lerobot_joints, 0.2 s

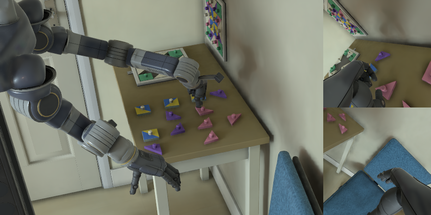R joints -36 36 91 133 -4 -112 -64, 342 -320 91, 0 0 -100, 100 0 0, 96, tips 15 -12 123, 21 106 124, 4 106 125, -13 107 122, -28 104 102. L joints 6 63 -71 59 19 -103 105, 603 126 38, 2 4 -100, -47 -88 -5, 11, tips 17 -28 107, 18 -66 108, 6 -43 74, -10 -40 66, -21 -39 60. Torso joints 528. Base. Camera 227 -1346 1001, 13 83 -54, 97 -21 -9
{"right_j1.pos": -36.4, "right_j2.pos": 35.8, "right_j3.pos": 91.4, "right_j4.pos": 132.7, "right_j5.pos": -4.1, "right_j6.pos": -111.5, "right_j7.pos": -63.9, "right_grip.pos": 100, "right_thumb_x.pos": 14.9, "right_thumb_y.pos": -12.0, "right_thumb_z.pos": 123.1, "right_index_x.pos": 21.1, "right_index_y.pos": 105.6, "right_index_z.pos": 124.2, "right_middle_x.pos": 4.0, "right_middle_y.pos": 106.3, "right_middle_z.pos": 125.3, "right_ring_x.pos": -12.5, "right_ring_y.pos": 106.7, "right_ring_z.pos": 121.6, "right_little_x.pos": -28.1, "right_little_y.pos": 104.4, "right_little_z.pos": 102.2, "left_j1.pos": 6.4, "left_j2.pos": 63.0, "left_j3.pos": -71.1, "left_j4.pos": 58.8, "left_j5.pos": 19.4, "left_j6.pos": -103.0, "left_j7.pos": 104.9, "left_grip.pos": 12, "left_thumb_x.pos": 17.3, "left_thumb_y.pos": -28.2, "left_thumb_z.pos": 106.6, "left_index_x.pos": 17.8, "left_index_y.pos": -65.5, "left_index_z.pos": 108.2, "left_middle_x.pos": 6.5, "left_middle_y.pos": -43.4, "left_middle_z.pos": 74.2, "left_ring_x.pos": -9.5, "left_ring_y.pos": -39.8, "left_ring_z.pos": 65.8, "left_little_x.pos": -21.0, "left_little_y.pos": -38.9, "left_little_z.pos": 59.6, "t1.pos": 528.4, "forward.pos": 0.0, "left.pos": 0.0, "turn_left.pos": 0.0}

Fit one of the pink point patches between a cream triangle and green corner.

{"right_j1.pos": -36.5, "right_j2.pos": 35.8, "right_j3.pos": 91.5, "right_j4.pos": 132.7, "right_j5.pos": -4.0, "right_j6.pos": -111.5, "right_j7.pos": -64.0, "right_grip.pos": 100, "right_thumb_x.pos": 14.9, "right_thumb_y.pos": -12.0, "right_thumb_z.pos": 123.1, "right_index_x.pos": 21.1, "right_index_y.pos": 105.6, "right_index_z.pos": 124.2, "right_middle_x.pos": 3.9, "right_middle_y.pos": 106.3, "right_middle_z.pos": 125.3, "right_ring_x.pos": -12.6, "right_ring_y.pos": 106.7, "right_ring_z.pos": 121.6, "right_little_x.pos": -28.2, "right_little_y.pos": 104.3, "right_little_z.pos": 102.2, "left_j1.pos": 5.2, "left_j2.pos": 62.6, "left_j3.pos": -70.7, "left_j4.pos": 57.0, "left_j5.pos": 19.0, "left_j6.pos": -102.1, "left_j7.pos": 105.5, "left_grip.pos": 11, "left_thumb_x.pos": 17.3, "left_thumb_y.pos": -28.2, "left_thumb_z.pos": 106.6, "left_index_x.pos": 17.8, "left_index_y.pos": -65.5, "left_index_z.pos": 108.1, "left_middle_x.pos": 6.5, "left_middle_y.pos": -43.5, "left_middle_z.pos": 74.3, "left_ring_x.pos": -9.5, "left_ring_y.pos": -39.8, "left_ring_z.pos": 65.7, "left_little_x.pos": -21.6, "left_little_y.pos": -38.8, "left_little_z.pos": 59.7, "t1.pos": 528.7, "forward.pos": 0.0, "left.pos": 0.0, "turn_left.pos": 0.0}
